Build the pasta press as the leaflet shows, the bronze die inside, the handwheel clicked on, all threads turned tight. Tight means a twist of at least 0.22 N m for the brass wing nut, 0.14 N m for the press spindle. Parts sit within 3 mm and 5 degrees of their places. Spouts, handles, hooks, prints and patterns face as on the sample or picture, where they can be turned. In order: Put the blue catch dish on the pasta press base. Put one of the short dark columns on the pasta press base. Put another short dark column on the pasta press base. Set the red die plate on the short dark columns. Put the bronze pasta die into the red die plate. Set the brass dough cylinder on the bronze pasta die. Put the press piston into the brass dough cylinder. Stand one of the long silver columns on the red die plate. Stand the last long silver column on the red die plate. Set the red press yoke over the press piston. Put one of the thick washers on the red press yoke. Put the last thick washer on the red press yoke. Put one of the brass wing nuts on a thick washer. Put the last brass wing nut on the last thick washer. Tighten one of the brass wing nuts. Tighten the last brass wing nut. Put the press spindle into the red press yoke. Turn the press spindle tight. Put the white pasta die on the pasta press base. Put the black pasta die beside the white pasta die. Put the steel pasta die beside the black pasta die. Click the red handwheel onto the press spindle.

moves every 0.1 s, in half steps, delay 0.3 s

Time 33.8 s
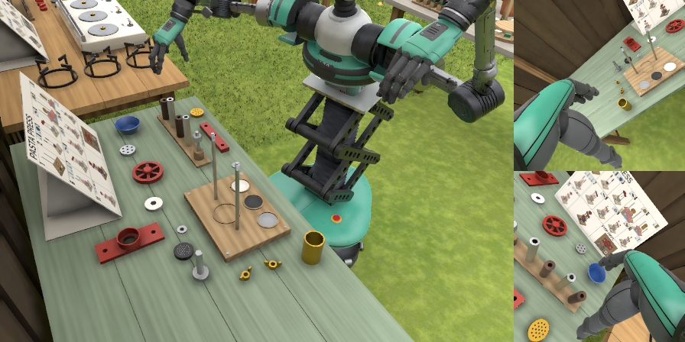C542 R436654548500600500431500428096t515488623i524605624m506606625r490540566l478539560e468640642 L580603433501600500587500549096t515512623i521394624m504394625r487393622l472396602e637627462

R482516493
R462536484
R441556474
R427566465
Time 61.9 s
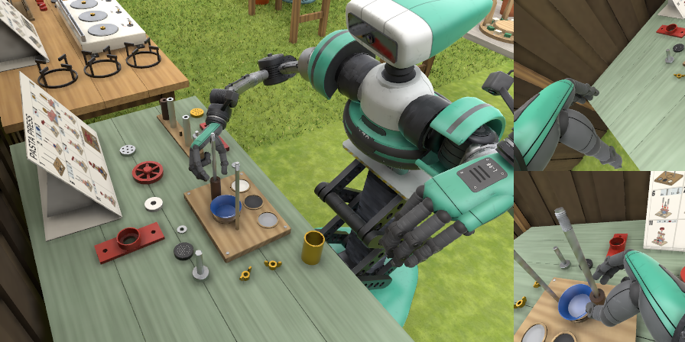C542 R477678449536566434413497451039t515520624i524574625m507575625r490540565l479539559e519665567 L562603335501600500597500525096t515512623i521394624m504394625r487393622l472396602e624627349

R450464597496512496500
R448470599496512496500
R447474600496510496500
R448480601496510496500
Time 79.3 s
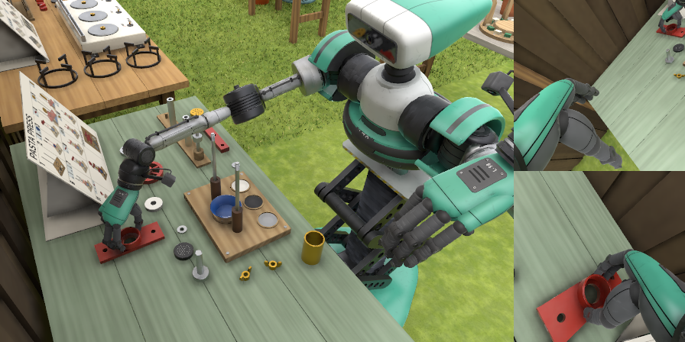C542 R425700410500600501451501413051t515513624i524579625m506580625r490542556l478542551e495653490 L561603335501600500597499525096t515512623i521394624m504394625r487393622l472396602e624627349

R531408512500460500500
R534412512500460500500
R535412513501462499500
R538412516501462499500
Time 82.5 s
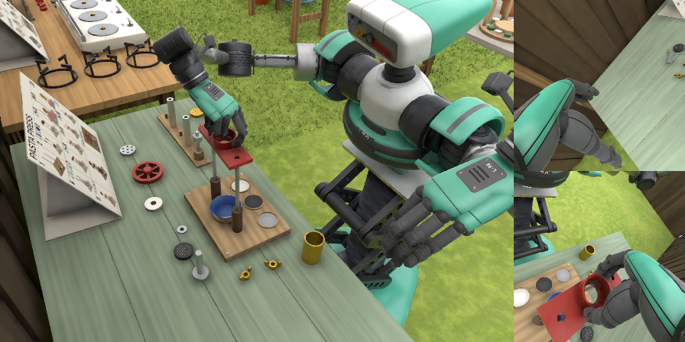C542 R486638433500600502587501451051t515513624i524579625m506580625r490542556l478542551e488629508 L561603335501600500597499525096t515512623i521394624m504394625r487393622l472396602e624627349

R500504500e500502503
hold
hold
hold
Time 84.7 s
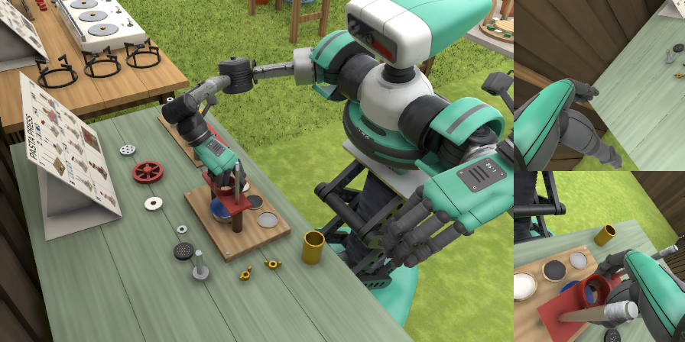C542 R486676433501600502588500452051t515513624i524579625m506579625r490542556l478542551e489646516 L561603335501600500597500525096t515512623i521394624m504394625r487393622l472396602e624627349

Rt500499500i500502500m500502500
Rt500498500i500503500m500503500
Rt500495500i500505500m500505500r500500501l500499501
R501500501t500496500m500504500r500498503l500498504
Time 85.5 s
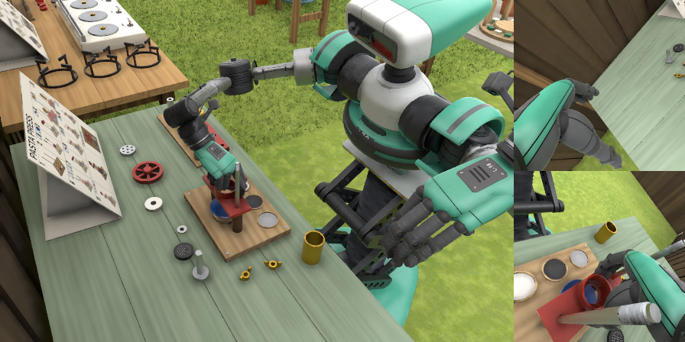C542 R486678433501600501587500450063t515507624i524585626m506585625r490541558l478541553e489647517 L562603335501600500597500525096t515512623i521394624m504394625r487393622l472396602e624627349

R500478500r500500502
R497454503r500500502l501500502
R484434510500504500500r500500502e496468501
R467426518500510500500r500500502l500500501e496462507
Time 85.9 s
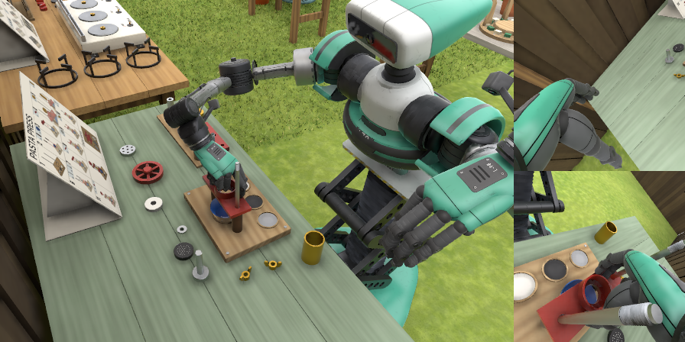C542 R486678433501600502587500450064t515507624i524586625m506586625r490540563l479538557e489647517 L562603335501600500597500525096t515512623i521394624m504394625r487393622l472396602e624627349

R446430531500522500500l500501501
R430438540500534500500
R422446549500540500500
R422448552499540501500
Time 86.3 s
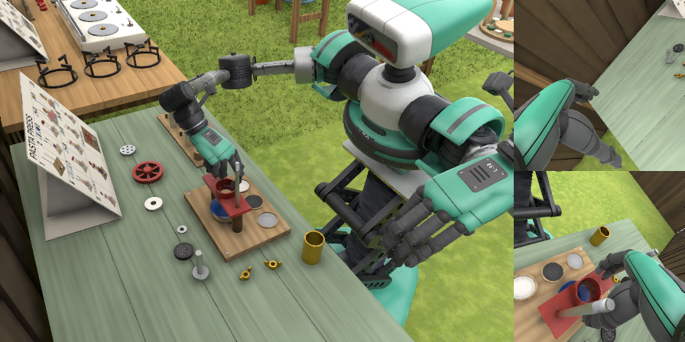C542 R483667435501600501585500447064t515507624i524586625m506586625r490540565l479538559e488642517 L562603335501600500597500525096t515512623i521394624m504394625r487393622l472396602e624627349

R425452557499540501500
R426454562499540501500e504474541
R429458567500540500500e505476540
R433460572500540500500e508478542
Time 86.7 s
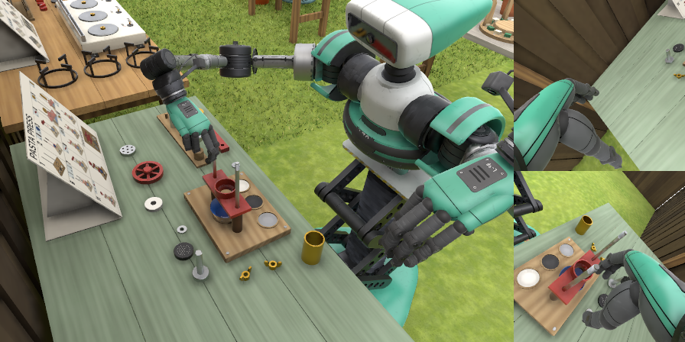C542 R468655444501600501569500428064t515507624i524586625m506586625r490540566l479539560e488637524 L562603335501600500597500525096t515512623i521394624m504394625r487393622l472396602e624627349

R439466577500538500500e511484545
R443470584500538500500
R450474592500540500500
R460478596500540503500
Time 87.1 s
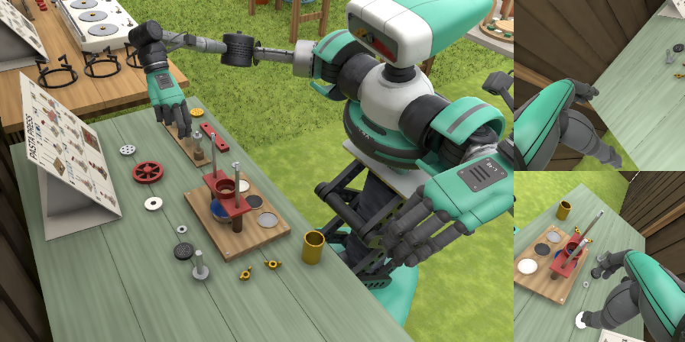C542 R454647457502600500546499411064t515507624i524586625m506586625r490540566l479539560e489633532 L562603335500600500597500525096t515512623i521394624m504394625r487393622l472396602e624627349

R468486599500540503500
R472494603500540500500
R478500603500538500500
R485508605500538500500
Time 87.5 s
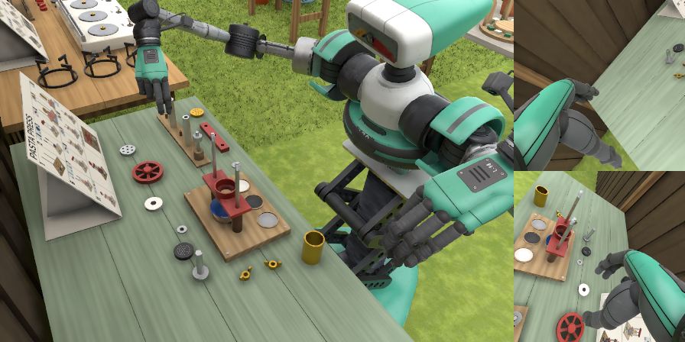C542 R443641475501600499520499402064t515507624i524586625m506586625r490540566l479539560e493631543 L562603335501600500597500525096t515512623i521394624m504394625r487393622l472396602e624627349

R491514605500538500500
R493518605500540500500
R498524603500540500500
R502528602500540500500
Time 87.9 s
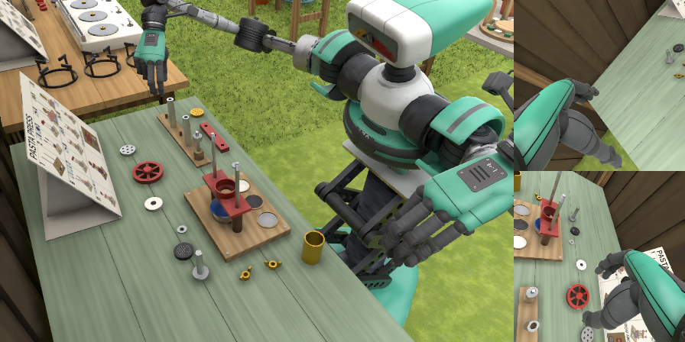C542 R439641496500600498493498400064t515507624i524586625m506586625r490540566l479539560e500632557 L562603335501600500597500525096t515512623i521394624m504394625r487393622l472396602e624627349

R505536599500540500500
R506540598501540501500
R511548593501538501500e577488550
R513552591500538500500e575490542
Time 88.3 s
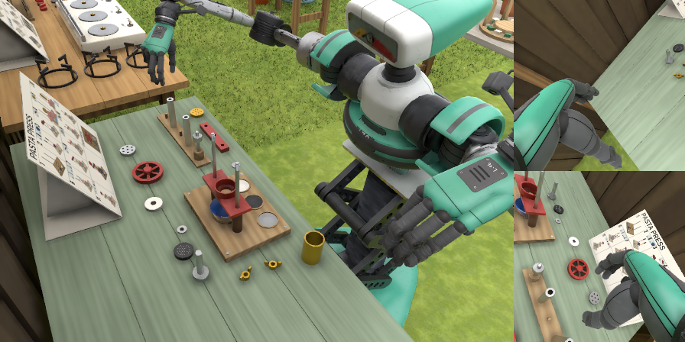C542 R438646517500600498465498406064t515507624i524586625m506586625r490540566l479539560e513631572 L562603335501600500597500525096t515512623i521394624m504394625r487393622l472396602e624627349

R515562586500540500500e575492536
R516566579500540500500e575486530
R519576571500538500500
R522580562500538500500
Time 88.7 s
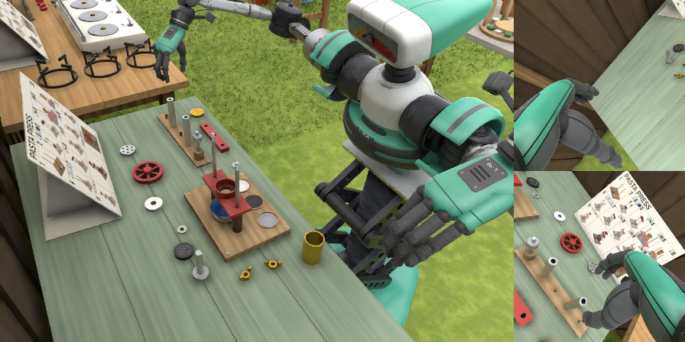C542 R440656536499600498441498419064t515507624i524586625m506586625r490540566l479539560e529629582 L562603335501600500597500525096t515512623i521394624m504394625r487393622l472396602e624627349

R522586554501540501500
R524592544501540501500
R524594533500538500500
R525592523499536501500
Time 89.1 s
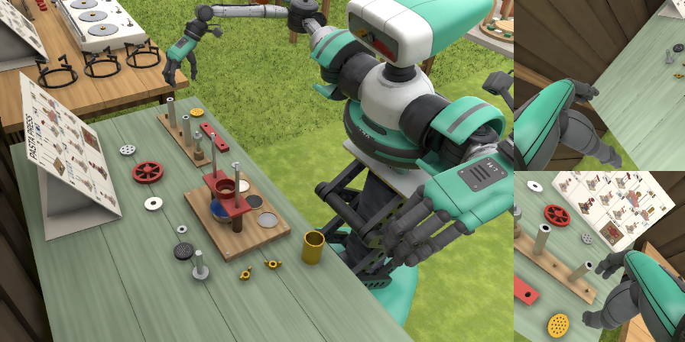C542 R444670551499600498421498438064t515507624i524586625m506586625r490540566l479539560e543626587 L562603335501600500597500525096t515512623i521394624m504394625r487393622l472396602e624627349

R521580513501530501500
R515562507501524501500
R507534501500514500500
hold
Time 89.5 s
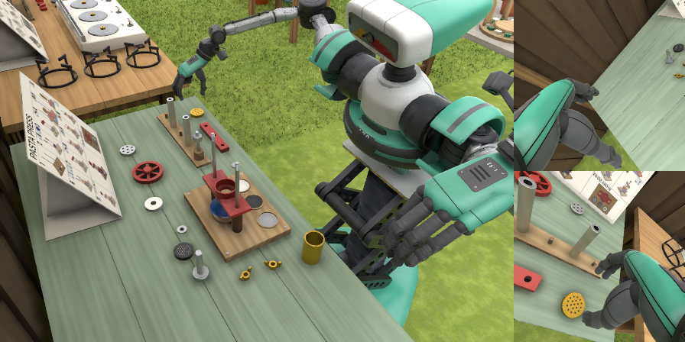C542 R448689558498600499408498462064t515507624i524586625m506586625r490540566l479539560e550622588 L562603335501600500597500525096t515512623i521394624m504394625r487393622l472396602e624627349

hold
hold
R501514499500508500500t501501500i500499500m500499500
R503530497500514500500t501506500i499497500m500497500r500500499l500500499
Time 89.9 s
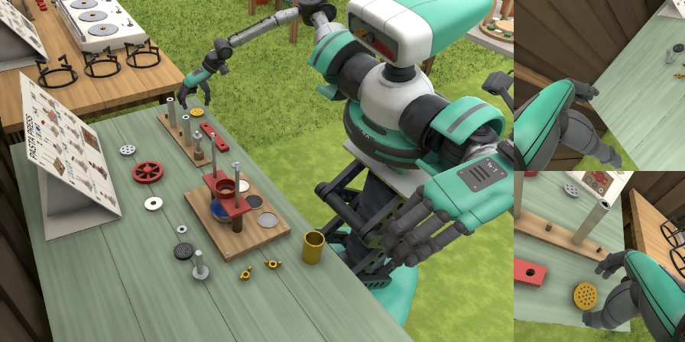C542 R450698559498600499404497473064t515507624i524586625m506586625r490540566l479539560e550620588 L562603335501600500597500525096t515512623i521394624m504394625r487393622l472396602e624627349

R503538497500512500500t500502500i500498500m500498500r500500501l500499500
R501530499t500505500i500495500m500495500l501500500
R501518501t500504500i500495500m500495500r500500501l500500501
Rt500504500i500495500
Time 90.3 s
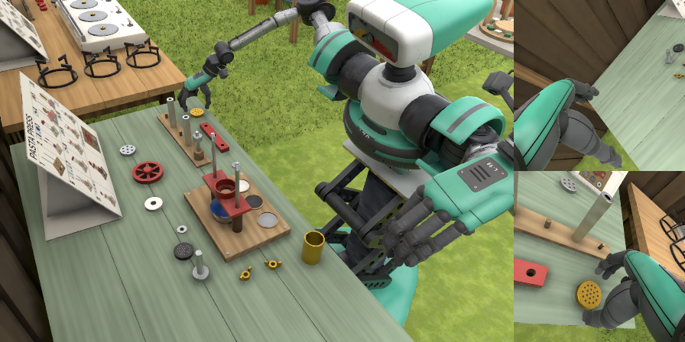C542 R451702558498600499402498478059t515510624i524584625m506584625r490540565l479539559e549619587 L562603335501600500597500525096t515512623i521394624m504394625r487393622l472396602e624627349

Rt500504500i500495500m501495500
Rt500504500i500495500m501495500
Rt500504500i500495500m500495500
Rt500499500i500499500m499500500
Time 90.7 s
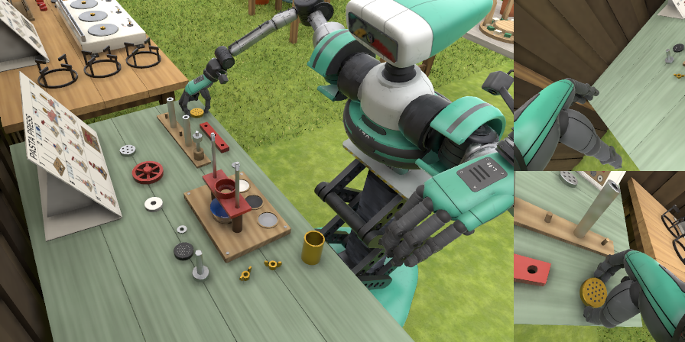C542 R451705558498600499402497479050t515514625i524579625m506579625r490540566l478539560e547619587 L562603335501600500597500525096t515512623i521394624m504394625r487393622l472396602e624627349

Rt500506499i500498499m500498499r500500499l501500499
Rt501512498i499496499m500496499r500500497l501500497
Rt501515498i499494499m500494499
Ri499493499r500500497l501500497
Rt500514498i499491499m500492498r500500497l501500497
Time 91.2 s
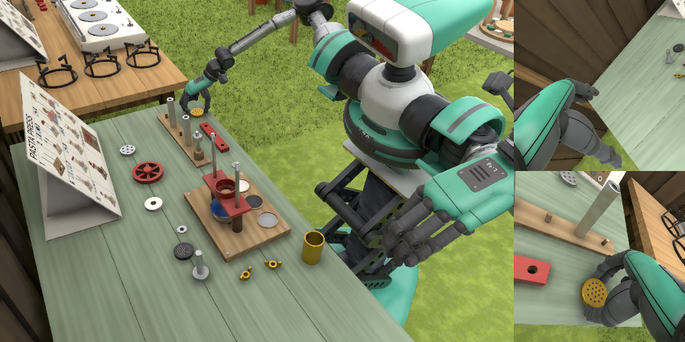C542 R451705558498600499402497479045t515516624i524576625m506576625r490540566l479539560e547619587 L562603335501600500597500525096t515512623i521394624m504394625r487393622l472396602e624627349

Rr500500497
Rr500500497l500500498
R500488500t501515498i499492499r500500497l500500498e507504501
R500466497e513500502
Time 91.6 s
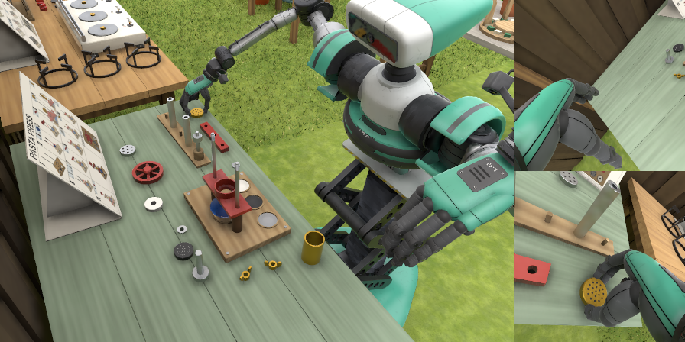C542 R451705558497600499402497479043t515517624i524575625m506575625r490540562l479539556e547619587 L562603335501600500597500525096t515512623i521394624m504394625r487393622l472396602e624627349

R502440484500496500500r500501497l500501498e521494502
R506418466500492500500e521492502
R510408448500488500500
R512404438500484500500r500501499l500501499
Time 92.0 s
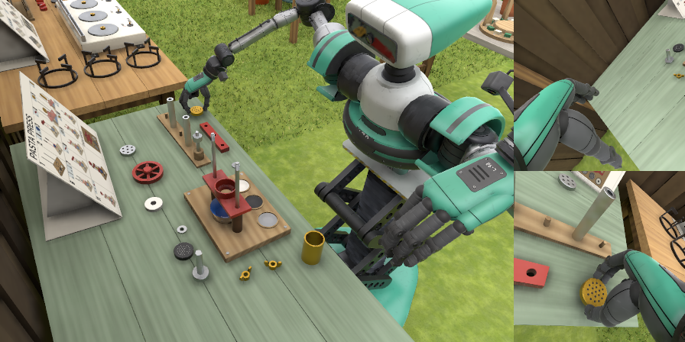C542 R451701558498600499402497479043t515517625i524575625m506575625r490540559l479539553e549620587 L561603335501600500597500525096t515512623i521394624m504394625r487393622l472396602e624627349

R512410432500482500500
R512412429500482500500
R512414427500480500500r499501499l500501499
R512416424499478499500
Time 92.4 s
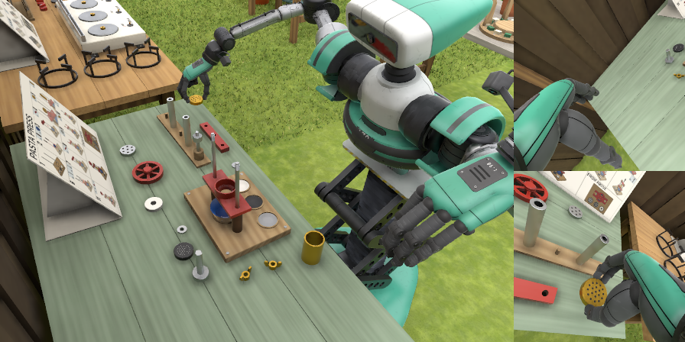C542 R453683547497600499405497470043t515517625i524575625m506575625r490541557l479541552e553618588 L562603335501600500597500525096t515512623i521394624m504394625r487393622l472396602e624627349

R512420418499478499500
R512424415500478500500
R512428412500478500500e448518492
R513432411499480499500e436522487
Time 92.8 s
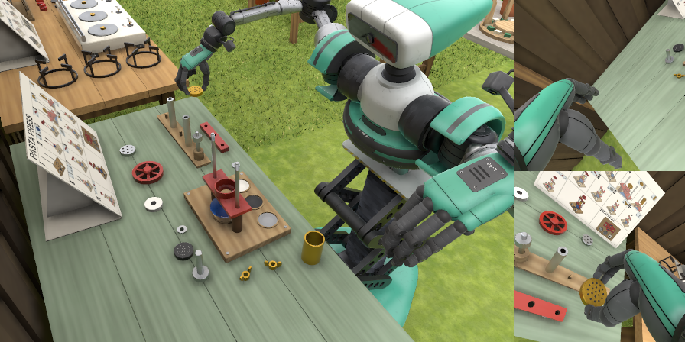C542 R455666532498600499410498457043t515517625i524575625m506575625r490542556l478542551e551618587 L562603335501600500597500525096t515512623i521394624m504394625r487393622l472396602e624627349

R512436407499480499500e425528481
R514442403500480500500
R514446400500480500500
R515452398500480500500
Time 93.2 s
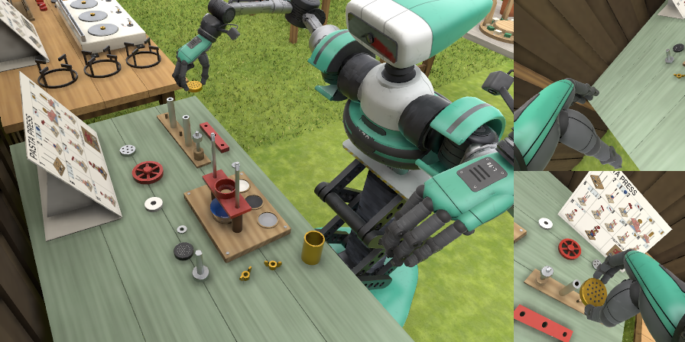C542 R458652515498600499417498445043t515517625i524575625m506575625r490542556l478542551e540621586 L562603335501600500597500525096t515512623i521394624m504394625r487393622l472396602e624627349

R515458395499482499500
R516462394497484500500
R518466393499488501500e410530414
R519472391500492500500
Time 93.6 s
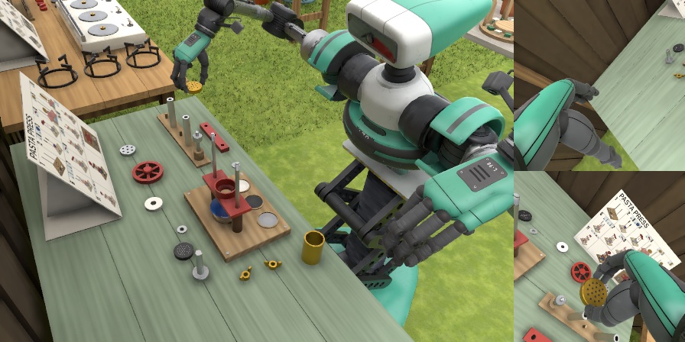C542 R460642494498600499426498433043t515517625i524575625m506575625r490542556l478542551e522628578 L562603335501600500597500525096t515512623i521394624m504394625r487393622l472396602e624627349

R524478390500494500500
R526486390
R531490391
R535498393
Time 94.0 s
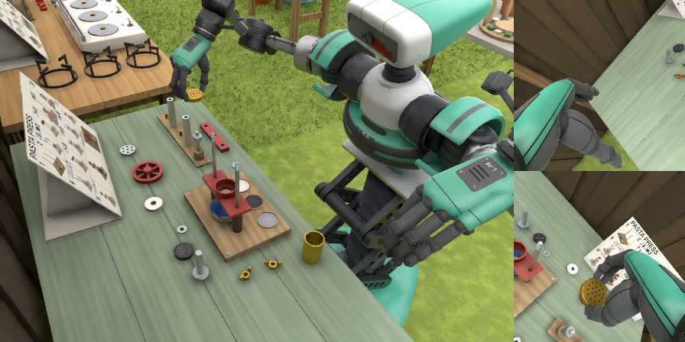C542 R464635473499600499431498428043t515517625i524575625m506575625r490542556l478542551e503635561 L562603335501600500597500525096t515512623i521394624m504394625r487393622l472396602e624627349

R543506396
R552516401e479496422
R560532413e486502435
R564548428e492512449
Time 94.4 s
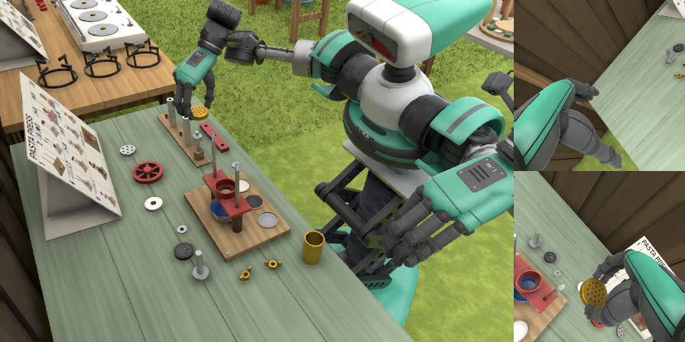C542 R470634451499600498432498427043t515517625i524575625m506575625r490542556l478542551e492636541 L562603335501600500597500525096t515512623i521394624m504394625r487393622l472396602e624627349

R560570447e496526467
R551586466
R534600486
R517604503
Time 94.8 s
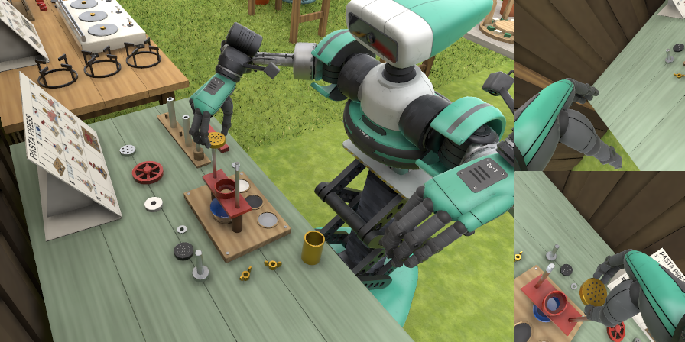C542 R482642434499600498432498427043t515517625i524575625m506575625r490542556l478542551e488636527 L562603335501600500597500525096t515512623i521394624m504394625r487393622l472396602e624627349

R501594513
R494574514
R493546510
R496520504
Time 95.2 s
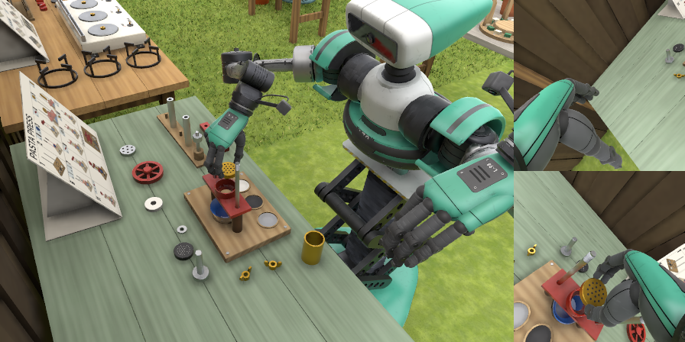C542 R487662431499600498432498427043t515517625i524575625m506575625r490542556l478542551e489645527 L562603335501600500597500525096t515512623i521394624m504394625r487393622l472396602e624627349

hold
hold
R499500501
R496504501500498500500
